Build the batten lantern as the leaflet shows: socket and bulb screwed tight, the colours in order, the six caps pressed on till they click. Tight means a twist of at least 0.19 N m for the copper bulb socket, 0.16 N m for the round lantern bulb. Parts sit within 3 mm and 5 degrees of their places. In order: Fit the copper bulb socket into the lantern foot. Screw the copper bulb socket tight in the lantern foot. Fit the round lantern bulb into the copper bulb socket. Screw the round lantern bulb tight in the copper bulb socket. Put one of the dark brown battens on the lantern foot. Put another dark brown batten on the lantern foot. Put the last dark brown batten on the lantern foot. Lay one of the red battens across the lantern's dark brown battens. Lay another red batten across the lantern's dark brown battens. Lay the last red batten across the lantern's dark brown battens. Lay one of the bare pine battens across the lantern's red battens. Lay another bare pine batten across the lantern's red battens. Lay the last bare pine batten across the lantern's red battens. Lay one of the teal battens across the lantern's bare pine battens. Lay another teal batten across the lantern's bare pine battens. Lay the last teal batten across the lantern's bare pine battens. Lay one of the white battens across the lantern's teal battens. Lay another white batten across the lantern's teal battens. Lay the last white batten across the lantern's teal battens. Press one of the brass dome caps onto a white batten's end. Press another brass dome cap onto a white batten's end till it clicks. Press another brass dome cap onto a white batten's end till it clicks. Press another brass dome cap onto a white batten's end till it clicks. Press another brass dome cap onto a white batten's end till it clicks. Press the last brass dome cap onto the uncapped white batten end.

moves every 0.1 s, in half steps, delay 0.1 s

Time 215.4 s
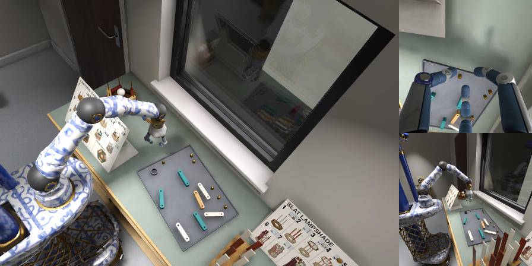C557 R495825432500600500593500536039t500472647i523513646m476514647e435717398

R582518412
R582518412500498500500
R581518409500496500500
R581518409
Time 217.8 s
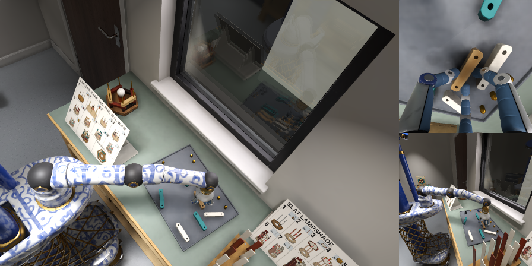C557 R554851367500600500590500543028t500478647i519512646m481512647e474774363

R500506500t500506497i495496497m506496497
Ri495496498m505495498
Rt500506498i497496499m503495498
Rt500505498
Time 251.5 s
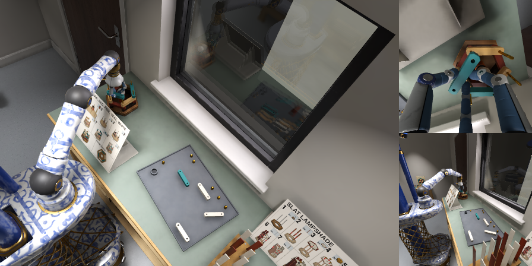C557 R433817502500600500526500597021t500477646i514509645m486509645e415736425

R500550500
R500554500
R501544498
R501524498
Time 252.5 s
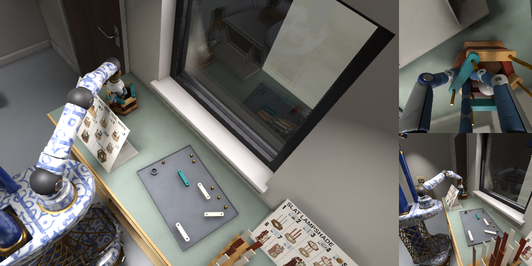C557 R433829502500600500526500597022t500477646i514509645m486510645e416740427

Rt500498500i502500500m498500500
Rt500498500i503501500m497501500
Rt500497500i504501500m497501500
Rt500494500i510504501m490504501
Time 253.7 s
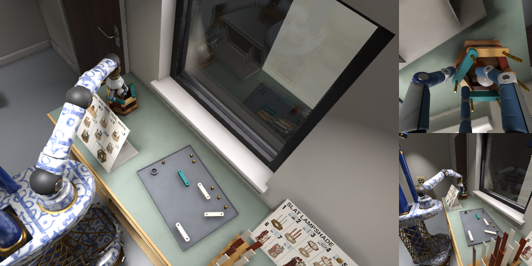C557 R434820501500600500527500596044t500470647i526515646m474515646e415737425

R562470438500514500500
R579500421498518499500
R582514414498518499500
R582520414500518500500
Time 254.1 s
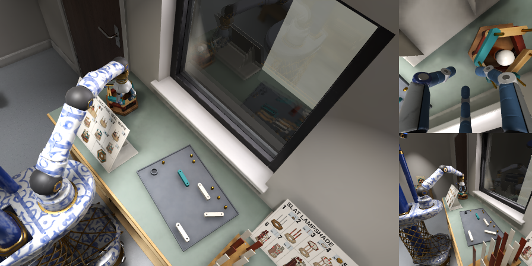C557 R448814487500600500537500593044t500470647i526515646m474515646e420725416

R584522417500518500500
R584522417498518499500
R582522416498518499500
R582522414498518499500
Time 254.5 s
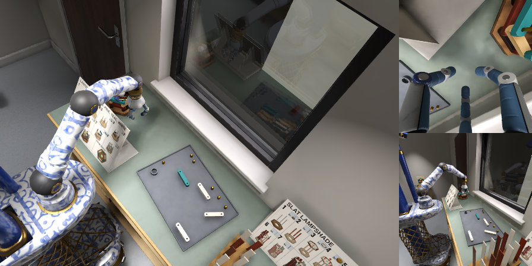C557 R466819468500600500549500587044t500470647i526515646m474515646e427719406

R584522415500518500500
R582524416500518500500
R582524416498516499500
R582522416498516499500
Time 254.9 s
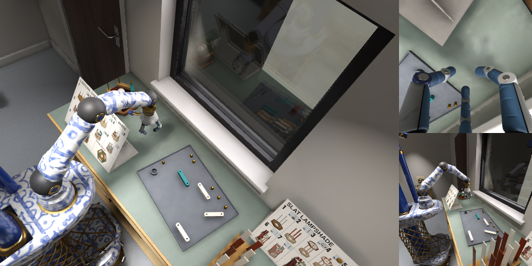C557 R484824449500600500561500580044t500470647i526515646m474515646e435718399

R582522414500518500500
R582524416500518500500
R584524417500518500500
R584522417501518498500
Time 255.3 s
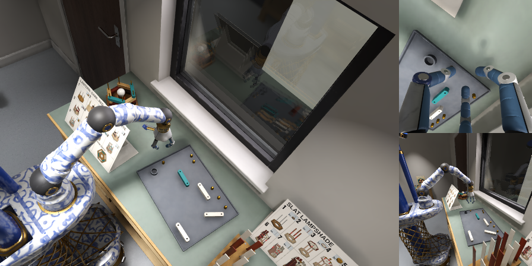C557 R502830430499600500571500571044t500470647i526515646m474515646e445721392

R582522414501518498500
R582522416500518500500
R582524416498518499500
R577526419499516498500
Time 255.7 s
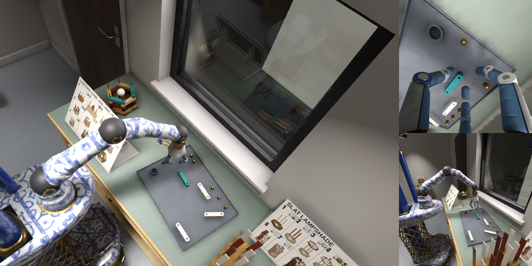C557 R520835411499600500580501560044t500470647i526515646m474515646e455728385

R568530429501514498500
R548534451501512498500
R523534477
R506524493
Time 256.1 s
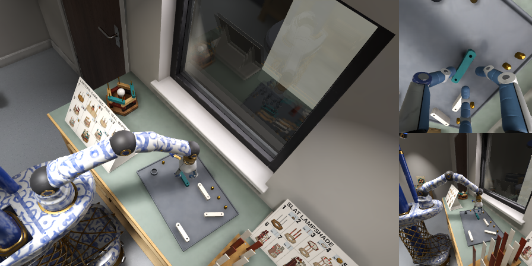C557 R533842398499600500585501552044t500470647i526515646m474515646e464738379

hold
R500502500
hold
hold
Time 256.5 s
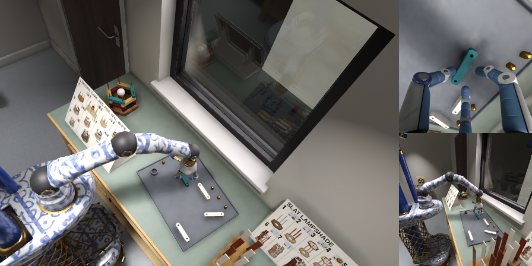C557 R533844397500600500585500552044t500470647i526515646m474515646e465740379

hold
R498514499t500503500i498499500m501499500
R498528501t500508500i493496500m506496500
R498532501t500504500i498498500m502499500
R498530499t500504499i495497499m505497499
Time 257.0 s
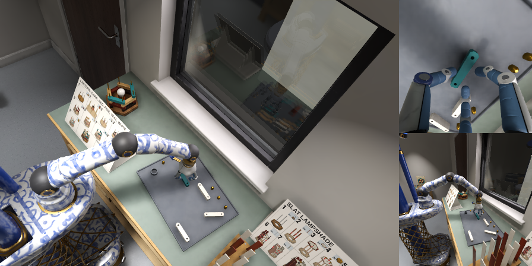C557 R533847397500600500585500552039t500473647i524514646m476514646e466741379

R500522500t500502500i499499500m501500500
R502510501t500505500i496498500m503498500
Rm502499501
Rt500499500i496498500m503498501
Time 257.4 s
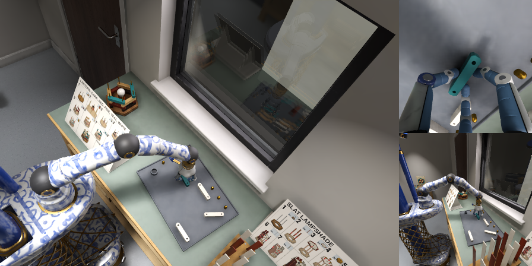C557 R533852398500600500585500552031t500477647i520512646m479512646e467744380

Ri501500500m504498500
Rt500504499i498498499m502498499
Rt500508498i494496497m505496497
hold
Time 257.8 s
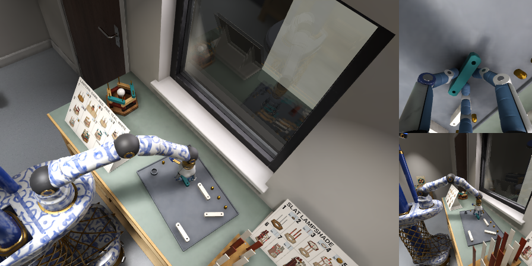C557 R533852398500600500585500552028t500477647i519511646m482511647e467744380

R500500500t500507497m505496497
Ri498496499m503496498
hold
Ri499495499
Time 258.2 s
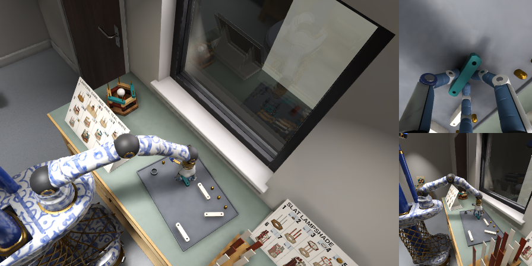C557 R533852398500600500585500552023t500479647i515511645m485511645e467744380

hold
hold
Ri499495499m501495499
R500498500
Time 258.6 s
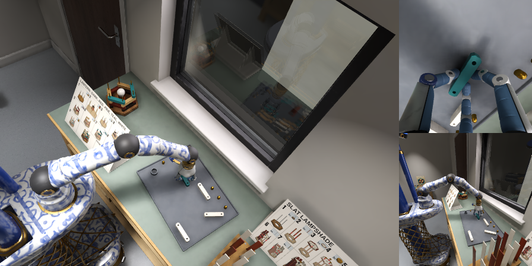C557 R533852398500600500585500552023t500479647i515511645m485511645e467744380

R500494500
R498484499
R498472501
R494452507500502500500
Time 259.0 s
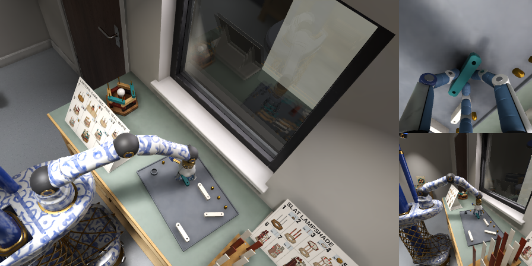C557 R533850398500600500585500552023t500479647i515510645m484511645e467743380

R485436519500506500500
R461442548499518502500
R437458576499528502500t500508497i500495499m500496499
R427468590500532500500
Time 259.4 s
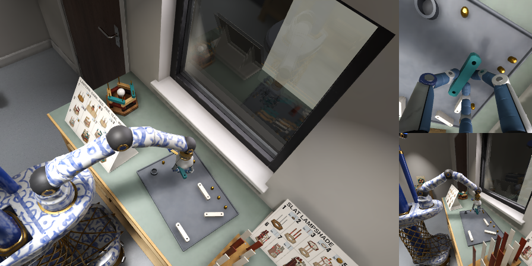C557 R527838405500600500590500543023t500479647i515510645m484510645e461735382

R424470592500534500500
R424472592501534502500
R426472592501534502500
R424470592499534502500
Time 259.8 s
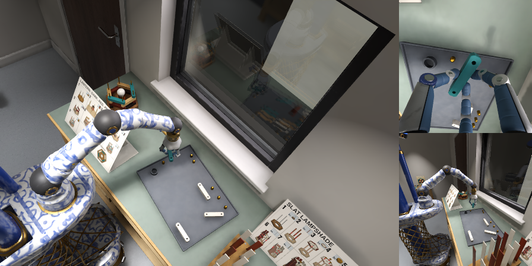C557 R510831426500600500598499519023t500479647i515510645m484511645e449726393

R424470592499534502500
R424470592499534502500i501495500
R425472590499534502500
R424472592502532501500
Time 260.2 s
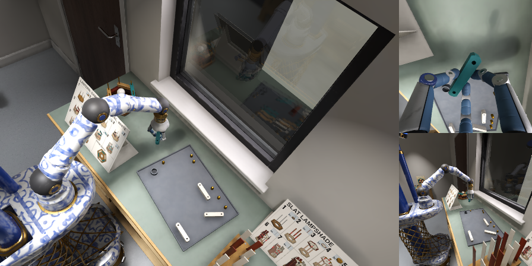C557 R494825446500600499600500492023t500479647i515510646m484511645e438723402

R424472592502532501500
R427470590500534500500
R427470590500534500500
R424472592499534502500
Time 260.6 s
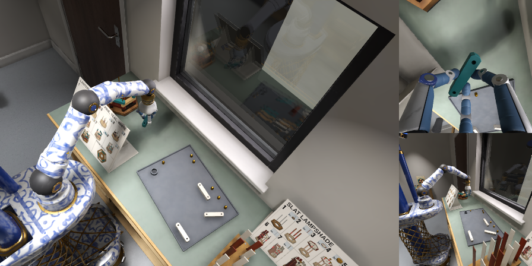C557 R478818467501600500594499467023t500479647i515510646m484511645e427724411

R424472592501534502500
R425474590502534501500
R425476590500534500500
R430482585500530500500
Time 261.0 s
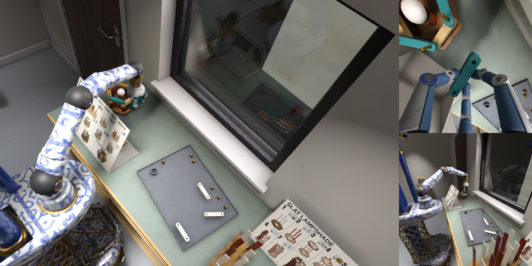C557 R461812487500600500583500444023t500479647i515510646m484511645e418729419

R439492575502526501500
R461506548502518501500
R482516522502508501500
R494512507
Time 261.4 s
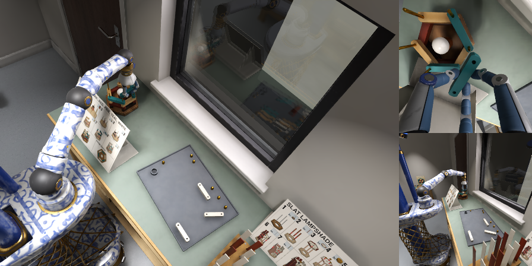C557 R450812501500600500572500431023t500479647i515510646m484511645e414741427

R499504502500500500500
hold
hold
hold
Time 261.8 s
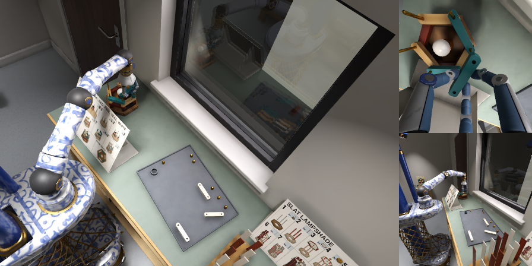C557 R449813501500600500572500430023t500479647i516510646m484511645e414743428

B500505500
R500500500 B500515500
B500525500
B501533500
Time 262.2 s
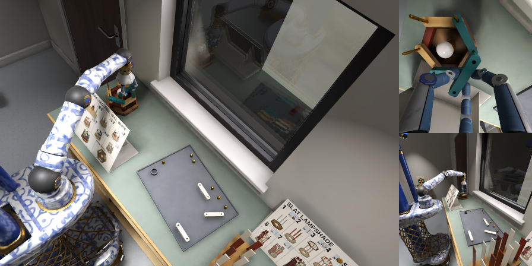C557 R447813504500600500572500430023t500479647i516510646m484511645e412742430

B501538499
B501541499
B501541500
Ri500495498m499496500 B500537500
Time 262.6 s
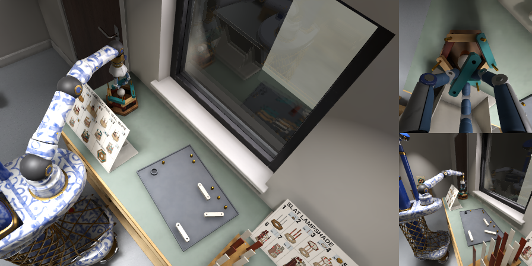C557 R435813517500600500572500430023t500479647i516510646m484511645e401743442

B500531499
B501522499
B500512500
hold
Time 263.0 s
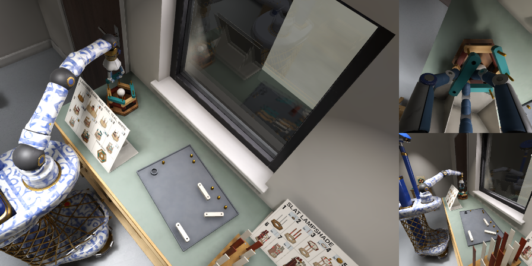C557 R427813526500600500572499430023t500479647i515510645m484511645e392743452

hold
hold
hold
hold
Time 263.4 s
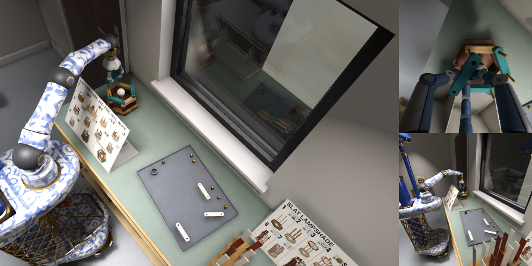C557 R427813526500600500572500430023t500479647i515510645m484511645e391743452

hold
hold
R497508503500502500500
R493518504500504500500
R495518503
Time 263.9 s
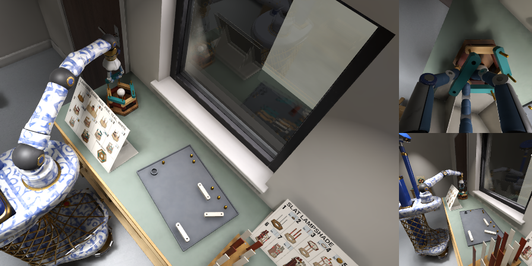C557 R426815526500600500571500429023t500479647i515510645m484511645e391743453

R498512499
R500512500
R500512500
R500508500
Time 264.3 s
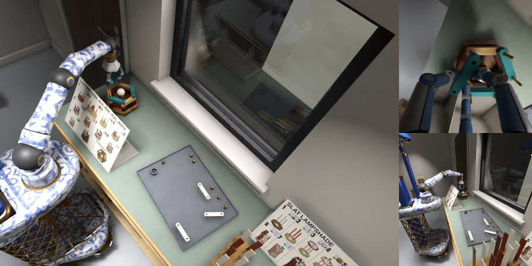C557 R426818526500600500570500429023t500479647i515510645m484511645e391744453

hold
hold
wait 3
Ri501495500m500495499
hold
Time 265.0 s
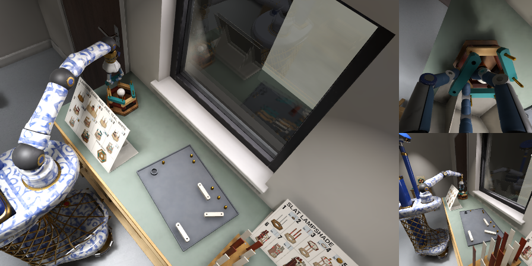C557 R426819526500600500570500429023t500479647i515510645m484511645e391744453

hold
R499526502
R499550502
R500554500
